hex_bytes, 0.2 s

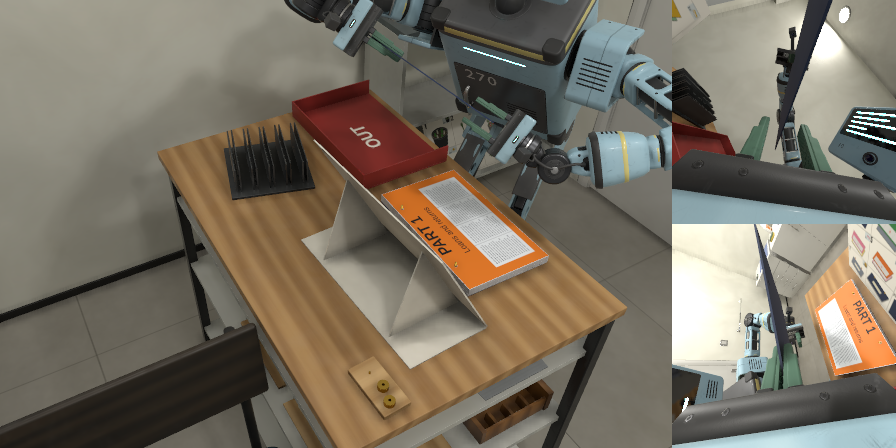R 124 623 1224, 82 42 -40, -56 76 -33, 2. L 301 756 1218, -81 -39 43, 55 -76 35, 40. Base. Camera 1020, 0 66 75, 100 0 0

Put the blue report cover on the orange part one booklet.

7FF804803800800800FEF7FA7FC86E800800800A27800800800
